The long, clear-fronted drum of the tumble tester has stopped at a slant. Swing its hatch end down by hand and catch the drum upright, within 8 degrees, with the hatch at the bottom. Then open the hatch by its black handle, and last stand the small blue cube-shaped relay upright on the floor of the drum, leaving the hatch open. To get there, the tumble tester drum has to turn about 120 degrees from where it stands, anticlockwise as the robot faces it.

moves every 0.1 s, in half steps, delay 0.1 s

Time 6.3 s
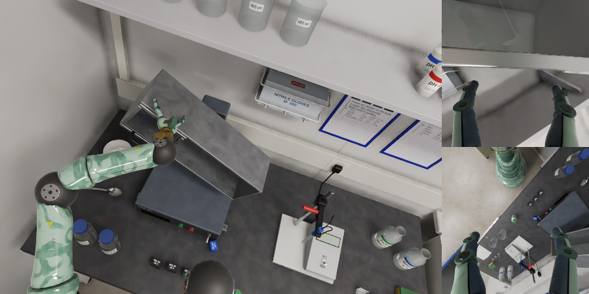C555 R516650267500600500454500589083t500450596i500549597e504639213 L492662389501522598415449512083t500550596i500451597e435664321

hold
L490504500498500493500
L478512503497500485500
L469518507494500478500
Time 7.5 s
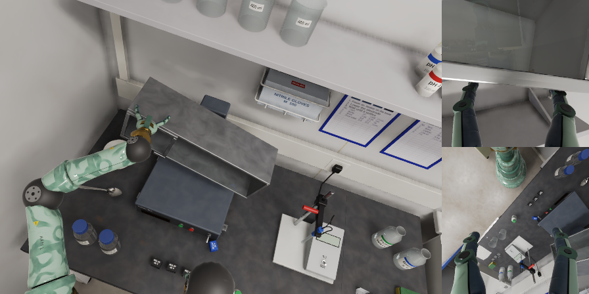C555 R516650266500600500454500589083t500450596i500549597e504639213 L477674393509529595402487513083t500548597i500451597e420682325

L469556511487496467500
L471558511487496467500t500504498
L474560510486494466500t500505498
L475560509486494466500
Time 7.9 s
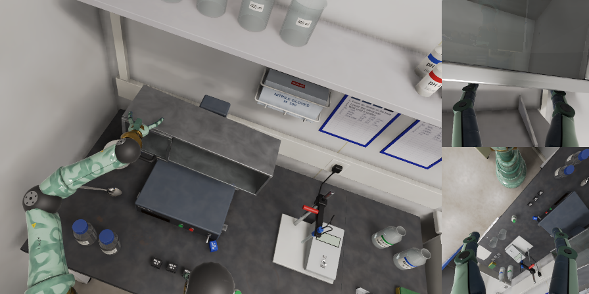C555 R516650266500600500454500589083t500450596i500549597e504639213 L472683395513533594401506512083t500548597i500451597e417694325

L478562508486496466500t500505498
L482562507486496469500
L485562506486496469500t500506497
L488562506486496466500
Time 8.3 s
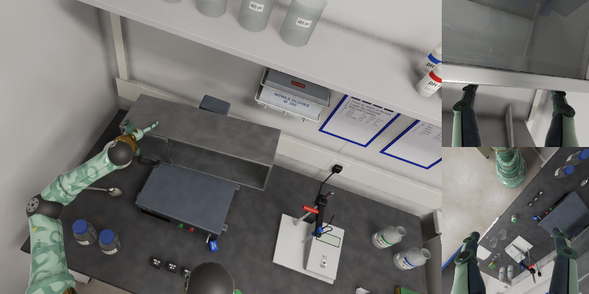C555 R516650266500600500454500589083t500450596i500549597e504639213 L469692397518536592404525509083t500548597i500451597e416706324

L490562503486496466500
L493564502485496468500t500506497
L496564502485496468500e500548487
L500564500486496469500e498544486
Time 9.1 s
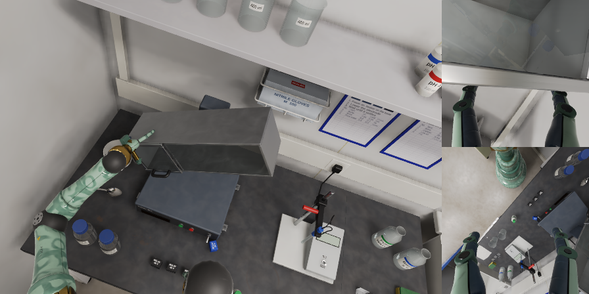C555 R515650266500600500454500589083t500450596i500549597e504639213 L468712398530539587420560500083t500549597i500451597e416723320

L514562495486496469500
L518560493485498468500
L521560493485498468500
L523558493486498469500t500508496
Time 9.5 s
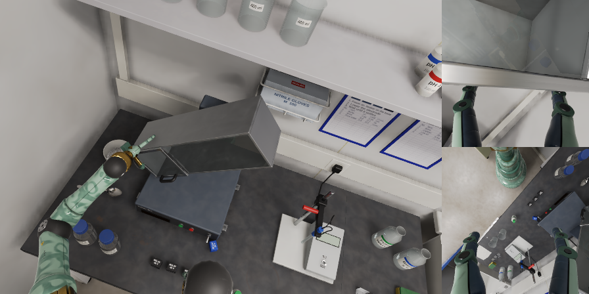C555 R515650266500600500454500589083t500450596i500549597e504639213 L470722397535540585432573494083t500549597i500451597e418731317

L527558491486498469500
L529556489485498468500
L531556489485498468500
L534552489485498468500
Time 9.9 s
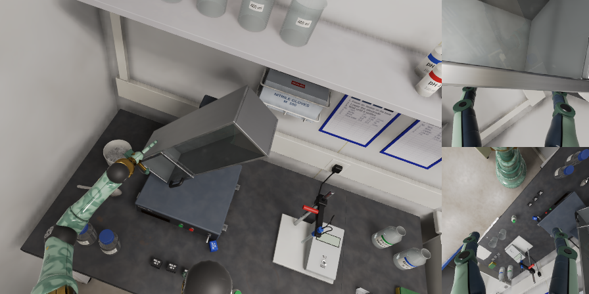C555 R515650266500600500454500589083t500450596i500549597e504639213 L474731396542539582447584488083t500549597i500451597e422738314

R504500498 L535550487485498468500
L539550485486500469500
L542548485486500469500
L543546483485500468500t500507496
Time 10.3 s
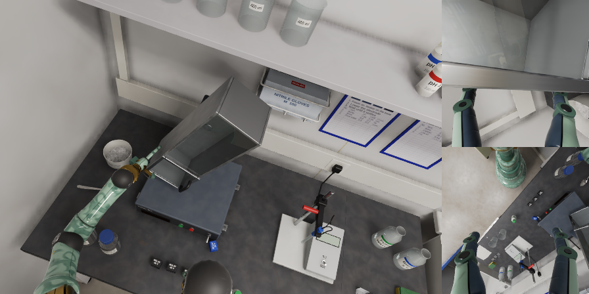C555 R515650266500600500454500589083t500450596i500549597e504639213 L480740395548536580463591481083t500550596i500451597e426744310

L545542484485498468500
L546540483483498469500
L548536481485500468500
L549534480485500468500
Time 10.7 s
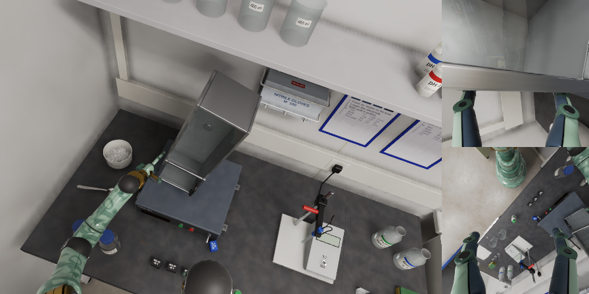C555 R515650267500600500454500589083t500450596i500549597e504639213 L487746393554533577480594473083t500550596i500451597e432748307

L548530481485500471500t500507497
L543524483487500475500
L536518483489500479500
L525510487
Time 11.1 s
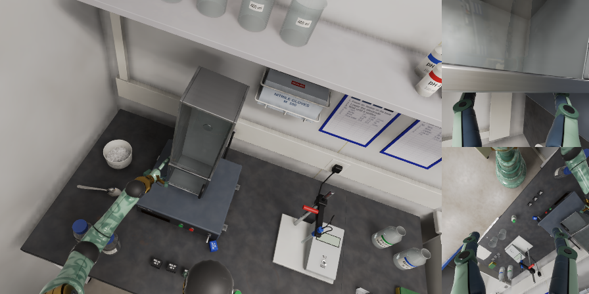C555 R516650267500600500454500589083t500450596i500549597e504639212 L494751391559530575493594467083t500550596i500451597e437751305

Lt500507497
hold
Lt500504498
L498500493498498493500t500502499
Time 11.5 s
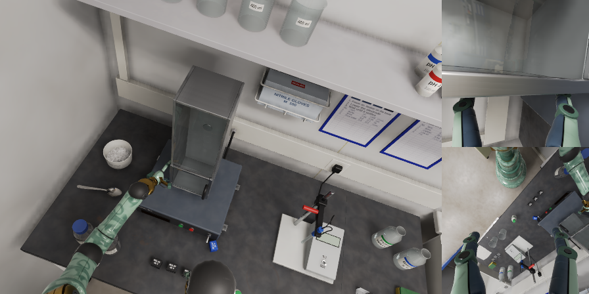C555 R516650266500600500454500589083t500450596i500549597e504639213 L496751390560530574495594466083t500554595i500451597e438751305

L491500485495496491500
L483500479493492487500t500501500
R499500494 L488498483t500499501e471498498
Lt500498501e449474524
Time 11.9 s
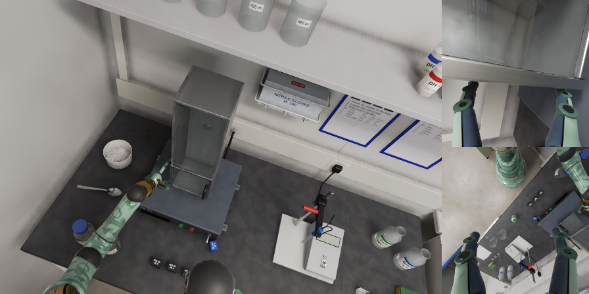C555 R516650266500600500454500589083t500450596i500549597e504639213 L494752388559528576503593463083t500554595i500451597e436753302

Lt500497501e445462535
Lt500497501e453458534
Lt500497501e459454534
Le465452531
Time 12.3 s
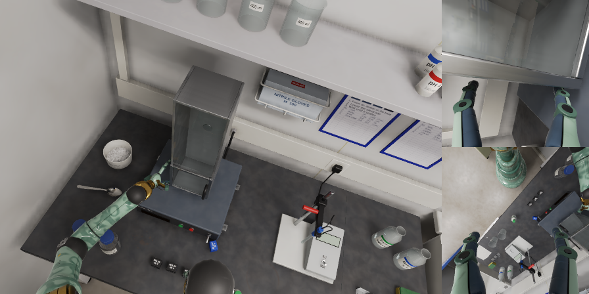C555 R516650267500600500454500589083t500450596i500549597e504639213 L494752388559528576503593463083t500551596i500451597e425744309

Le472454529
L497498498e478454528
L495498494498500496500t500496500i500506500e480460522
L481498475493492487500t500487500i500512500e474492495
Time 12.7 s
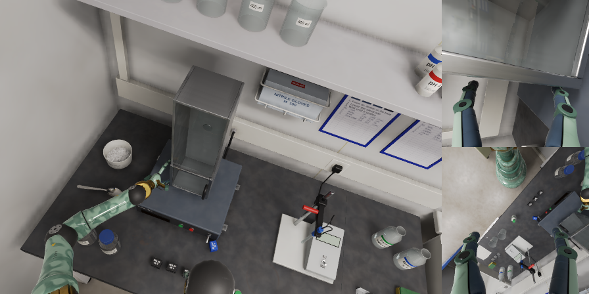C555 R516650267500600500454500589083t500450596i500549597e504639213 L493752387559528576504593462083t500549596i500452597e419735315

L468498457487486477500i500512500e470528464
L470496451484482472500t500489500i500511500
L484494452484482472500t500493500i500511500
L510492455484482472500t500495500i500511500
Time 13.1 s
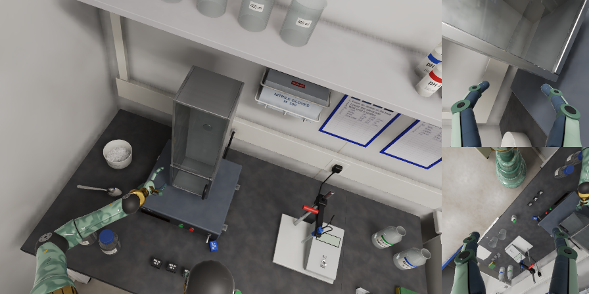C555 R516650266500600500454500589083t500450596i500549597e504639213 L488752378555526579525585454057t500535597i500467597e414742306

L530492458485480471500t500496500i500511500
L543490460485480471500t500495500i500511500
L548488458484482472500t500494500i500505500
L548488458484482472500t500492500i500505500e567538466
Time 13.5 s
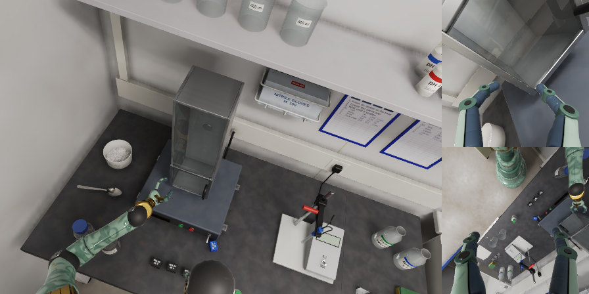C555 R516650267500600500454500589083t500450596i500549597e504639213 L496750370549525584549571450039t500529597i500478597e426754297

L546490460485482471500t500492500i500503500
L546488460485482471500t500495500
L548488458484482472500t500495500
L546490460484482472500t500493498i500512496
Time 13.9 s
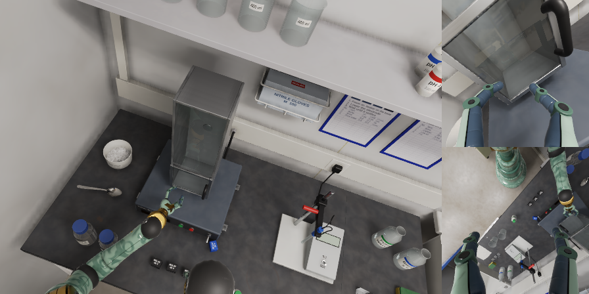C555 R516650267500600500454500589083t500450596i500549597e504639213 L507748362543526587569552450029t500521597i500481597e442761288

L545490464485482471500t500499500i500502500
L542494475485482471500t500499500i500499500
L539498485484482472500t500501501
L535500494484482472500e560490481
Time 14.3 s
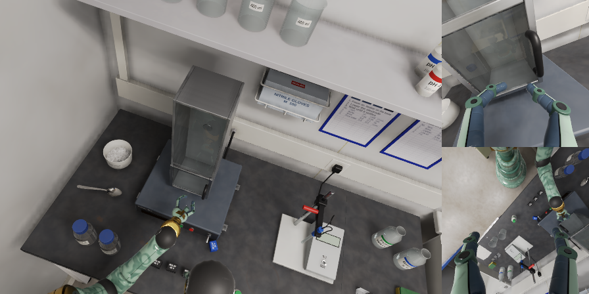C555 R516650266500600500454500589083t500450596i500549597e504639213 L516747357536528589585530456024t500518596i500483597e458762279

L534502499484482472500
L534502501485482471500i500499500
L533502500485484473500
L526500500489488479500
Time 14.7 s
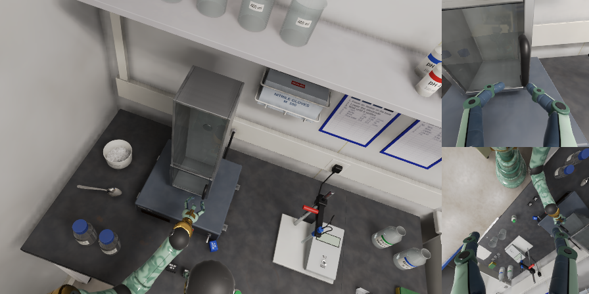C555 R516650266500600500454500589083t500450596i500549597e504639213 L523748357531531590594507466025t500518597i500482597e470759276

L516500499493490487500
L507498498496494492500
L501498498
hold
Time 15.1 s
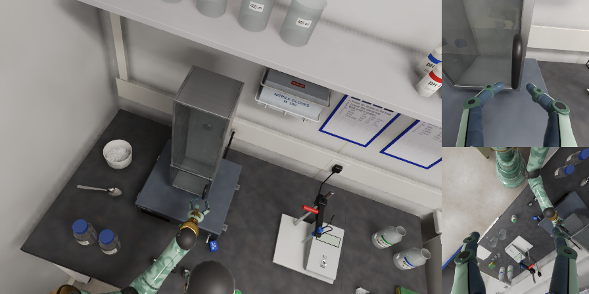C555 R516650266500600500454500589083t500450596i500549597e504639213 L526748357529532590595499470026t500518597i500482597e474757275

hold
hold
hold
L498498499
L497498500
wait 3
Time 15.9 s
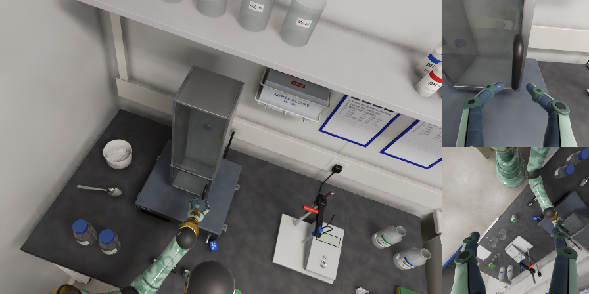C555 R516650266500600500454500589083t500450596i500549597e504639213 L526748358529532590595499470026t500518597i500482597e474757275

L499498504
L501498511
L503500515500498500500
L505500519
L507502521
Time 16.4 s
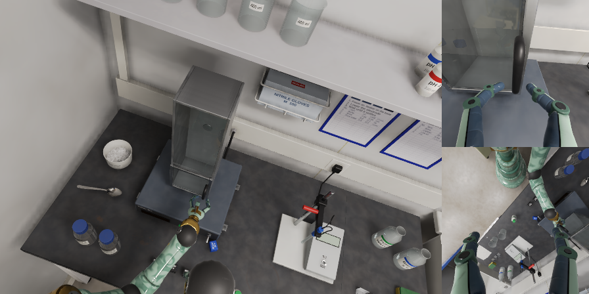C555 R516650266500600500454500589083t500450596i500549597e504639213 L526749361528533590596499471026t500518597i500482597e475756278

L505504519t500495500i500505500
L503504515
L503502510t500494500i500505500
L500500503t500494500i500505500
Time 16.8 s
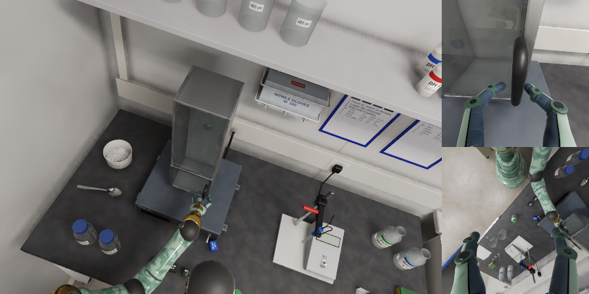C555 R516650267500600500454500589083t500450596i500549597e504639213 L528750365528533590596499471018t500514597i500485597e476754281

Li500505500
L495498491499504502500t500495498i500507498
L489498481497510500500t500486493i500521490
L476496466496518502500t500501500i500501500
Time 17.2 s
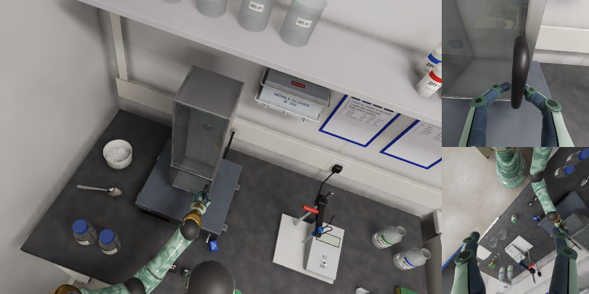C555 R516650267500600500454500589083t500450596i500549597e504639213 L527750365530533589595499469005t500508596i500492596e474755280

L463496453492526504500t500502501
L449496448491532505500e424532500
L444496449491536505500e414528507
L440496453491536505500e410520511
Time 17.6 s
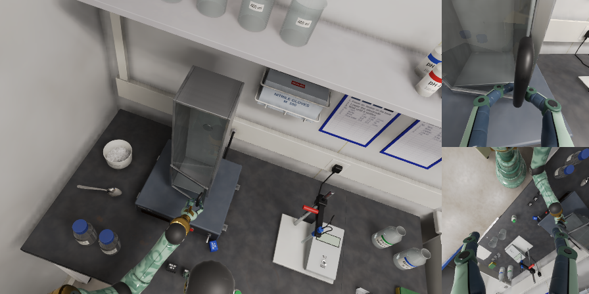C555 R516650266500600500454500589083t500450596i500549597e504639213 L519750355546539580587499450006t500510596i500492596e459762279

L435496460491536505500
L432496467491538508500
L428496475491538508500
L425496482491536508500
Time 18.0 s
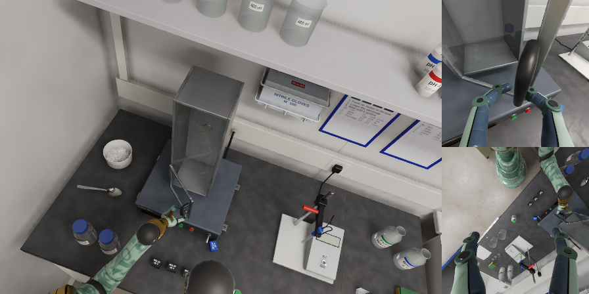C555 R516650266500600500454500589083t500450596i500549597e504639213 L506750347563547562570499429007t500510597i500492596e438763283

L425496490493536509500
L426496498495538509500
L427496506495538509500
L428496515494536511500
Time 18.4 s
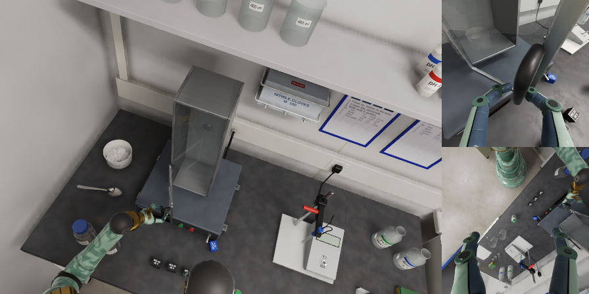C555 R516650267500600500454500589083t500450596i500549597e504639213 L490749346573555540548500412007t500510597i500492596e420757288

L430496522494536511500
L438496525495534509500
L449496526497528508500
L463496522498520506500
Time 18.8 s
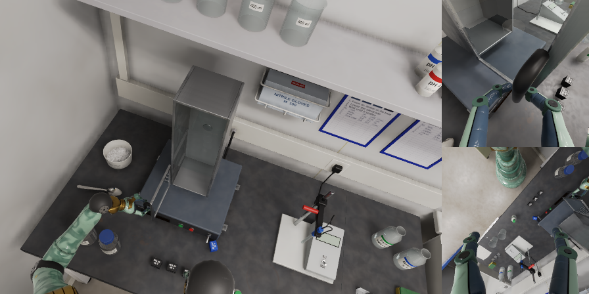C555 R516650267500600500454500589083t500450596i500549597e504639213 L476749351577561519525499403007t500510597i500492596e411749295

L476496514499514504500t500506500i500493500
L488498506500508503500t500507500i500492500
hold
hold
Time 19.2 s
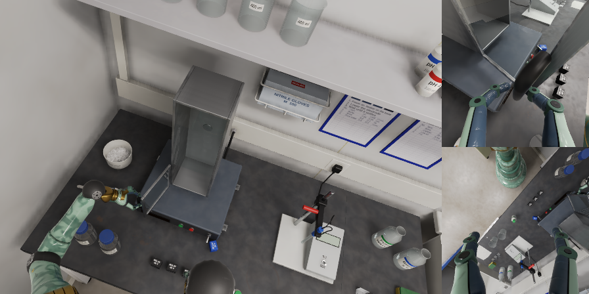C555 R516650267500600500454500589083t500450596i500549597e504639213 L471749354576564512516499401018t500515597i500486596e410746298

hold
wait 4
L501498496
hold
hold
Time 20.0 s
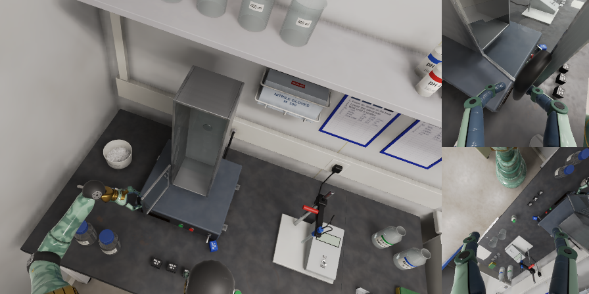C555 R516650267500600500454500589083t500450596i500549597e504639213 L472749354576564512516499401022t500517597i500484596e410746298

hold
L491490495t500512500i500488500
L482480494501500498500t500513500i500487500
L473460492504494495500
L469440491508490493500
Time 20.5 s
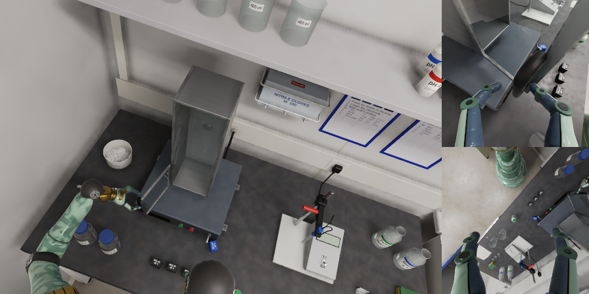C555 R516650267500600500454500589083t500450596i500549597e504639213 L469746353577563513516500401042t500527597i500474597e409746297

L471424488512484491500
L479414488515480487500
L486408489517476485500
L493410489517474485500
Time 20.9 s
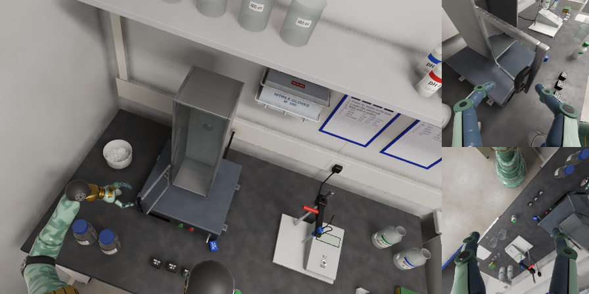C555 R516650266500600500454500589083t500450596i500549597e504639213 L464730352579555528529507405047t500529597i500471596e407745296

L513428490515472484500
L536452490511470486500
L560478491504468488500
L580500491501466488500
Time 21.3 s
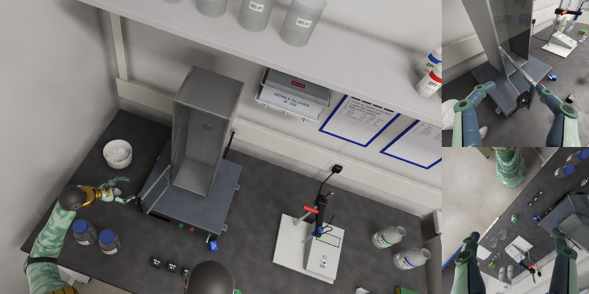C555 R516650267500600500454500589083t500450596i500549597e504639213 L469717350575544550550511414048t500529597i500471596e410746299

L594514490499466489500
L600522489496466489500
L603528489496464489500
L601532487496464492500
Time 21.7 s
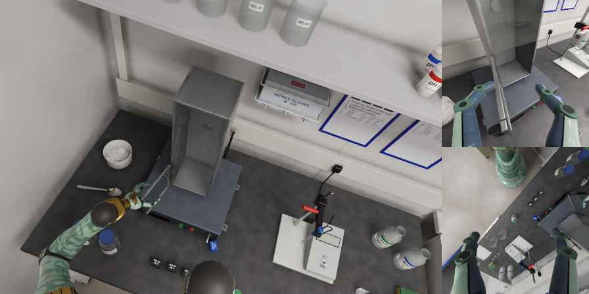C555 R516650267500600500454500589083t500450596i500549597e504639213 L489720349564539567571505429048t500530597i500471596e423748304

L595536482494464495500
L588542475492466497500
L581550467488466499500
L575556462486466502500
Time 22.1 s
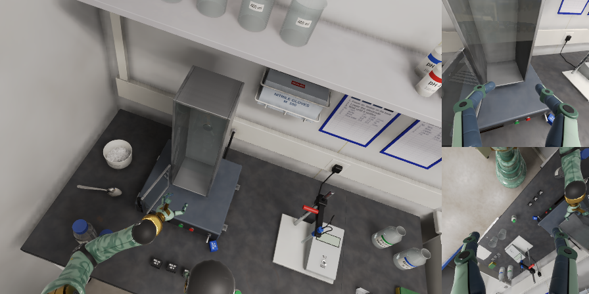C555 R516650267500600500454500589083t500450596i500549597e504639213 L509729346546541579587499450048t500530597i500471596e445753302

L573558458484468505500
L572560457484468505500
L570562458484468505500e583498458
L569562457484468505500e580488459
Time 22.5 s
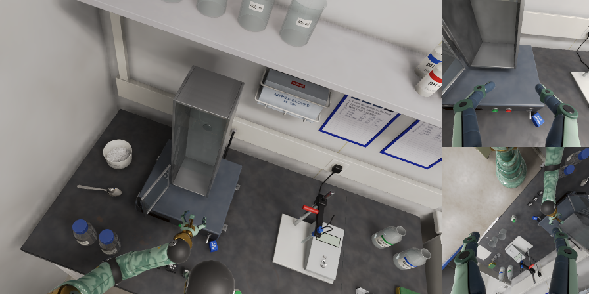C555 R516650266500600500454500589083t500450596i500549597e504639213 L525743338525552582596496473048t500530597i500471596e464755292

L568562459484468505500e582482453
L566560460484468505500e587476441
L558552464485472503500e576472448
L547542468488478503500e562468459
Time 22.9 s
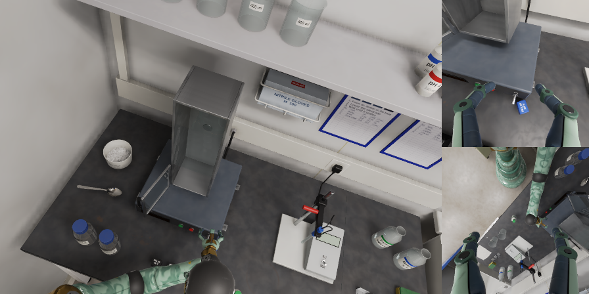C555 R516650266500600500454500589083t500450596i500549597e504639213 L539756330503562578600498497048t500530597i500471596e481750281

L532530479492484501500e545472472
L518520486494490501500e530478481
L508510493
hold
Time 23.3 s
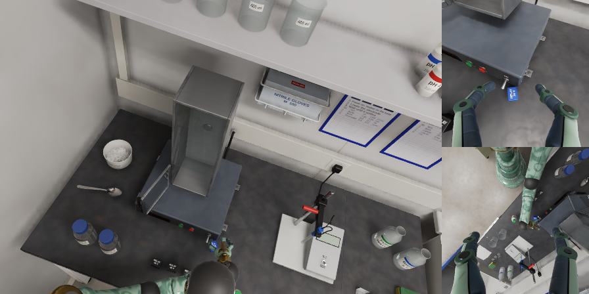C555 R516650266500600500454500589083t500450596i500549597e504639213 L545762326494567574600500508048t500530597i500471596e488746277

L498498499
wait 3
L496498499
hold
L497498500
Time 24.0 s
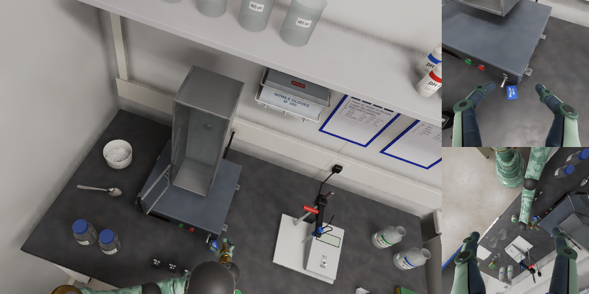C555 R516650266500600500454500589083t500450596i500549597e504639213 L545763326494567574600500508048t500530597i500471596e488746277

hold
hold
hold
R497504498 L497502498e505502494
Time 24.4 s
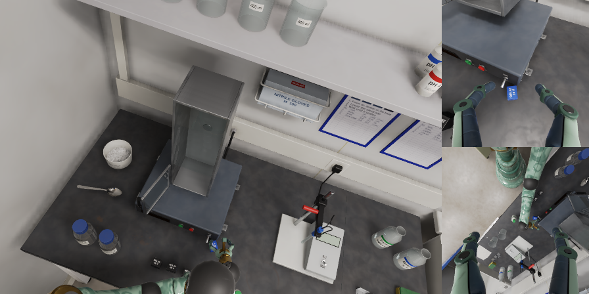C555 R516650266500600500454500589083t500450596i500549597e504639213 L545763326494567574600500508048t500530597i500471596e488746277

R497516498e505520504 L497514498e508514483
R500532497e508536503 L498532499e512530479
R500546497e510544500 L498546499499500502500e513540477
R498554499e514546495 L500554497e510542477
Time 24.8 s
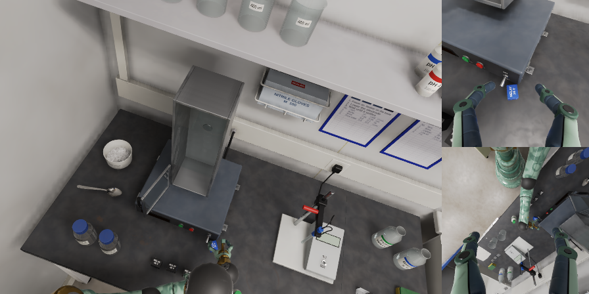C555 R516657267500600500454500589083t500450596i500549597e505645212 L545769326494567574600500508048t500530597i500471596e489752272

R497548498e512544497 L498548496e508542483
R497540498e509544502 L497538498e507540488
R497538498e506542502 L498536499e508538486
R497536498e506542502 L498534499e511538486
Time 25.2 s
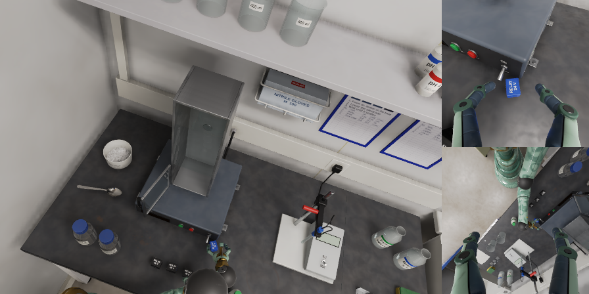C555 R516667267500600500454500589083t500450596i500549597e507654212 L545779326494567574600500508048t500530597i500471596e491762269

R495526496e503544510 L498524499e511536486
Re500526510 L498508499501500498500e509518489
Le505502494
hold
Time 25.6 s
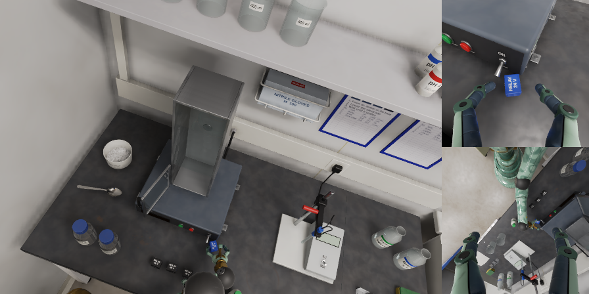C555 R516670266500600500454500589083t500450596i500549597e506659213 L545782326494567574600500508048t500530597i500471596e492766266

hold
hold
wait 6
L496506502t500499500i500502500
L495518504t500493499i500510499e493506515
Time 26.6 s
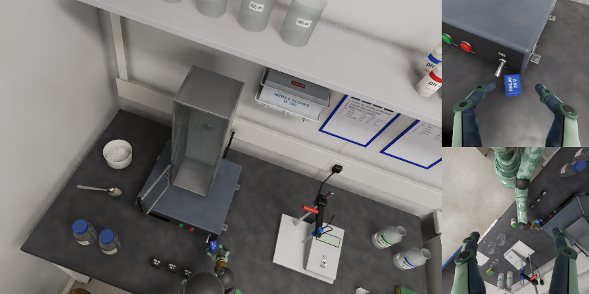C555 R516670266500600500454500589083t500450596i500549597e507659213 L545783326494567574600500508048t500529597i500471596e492766266

L494528508t500499500i500501500e490508523
L493536512e491506521
L494538511e493504515
L494536511499500502500
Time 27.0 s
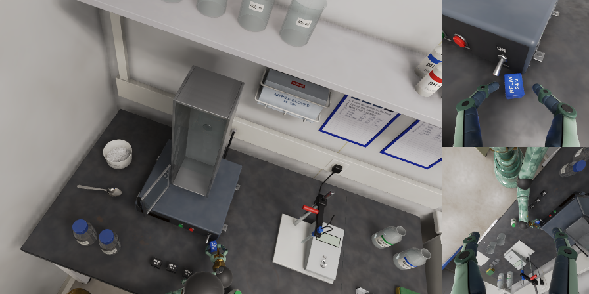C555 R516670266500600500454500589083t500450596i500549597e507659212 L544789328494567574600500508043t500528596i500474596e490768270

L495526509
L498516506
L499508502
hold
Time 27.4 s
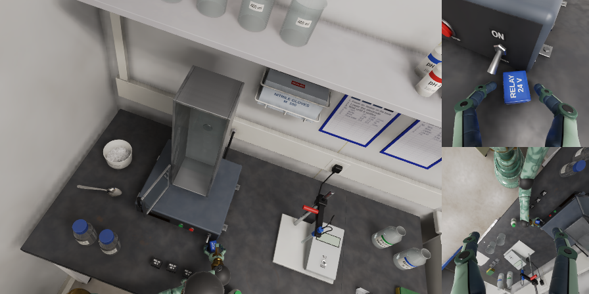C555 R516670266500600500454500589083t500450596i500549597e507659212 L544795330494567574600500508045t500528597i500472596e489768271

hold
Lt500494500i500506500
Lt500488500i500512500
Lt500495500i500505500
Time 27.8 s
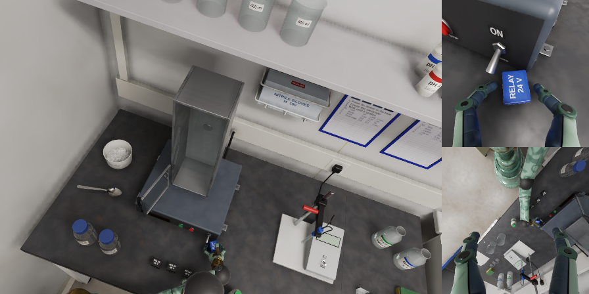C555 R516670266500600500454500589083t500450596i500549597e507659212 L544795330494567574600500508035t500523597i500477597e489768271

Lt500493498i500511498
Lt500496500i500504500
Lt500493498i500508498
Lt500486496i500518494
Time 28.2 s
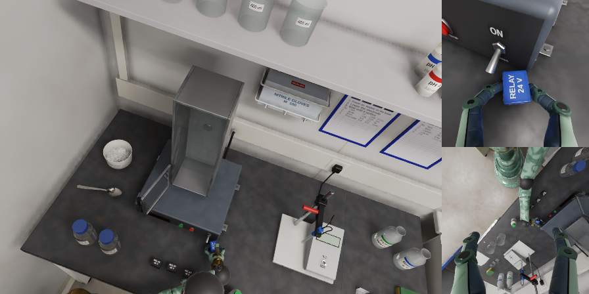C555 R516670266500600500454500589083t500450596i500549597e507659212 L544795330494567574600500508025t500518596i500482596e489768271

Lt500480491i500528486
L498496499i500528485
L497482498t500480491i500529485
L498466496
